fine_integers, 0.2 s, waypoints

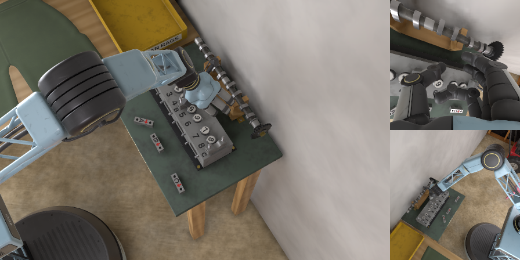R 839 12 975, 39 -21 -90, 21 -93 30, 40, tips 0 -33 176, 30 23 178, 0 31 178, -30 -25 119. Base. Camera 457 -496 2252, 20 34 -92, 85 -53 -1
83893,1173,97488,28003,3888,5322,4048,0,-3306,17573,3034,2265,17801,0,3073,17819,-3034,-2525,11881,0,0,0

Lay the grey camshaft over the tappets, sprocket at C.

85027,1652,97588,27647,6136,5242,4039,0,-3291,17580,3034,2231,17790,0,3123,17820,-3034,-2525,11866,-4,0,-4
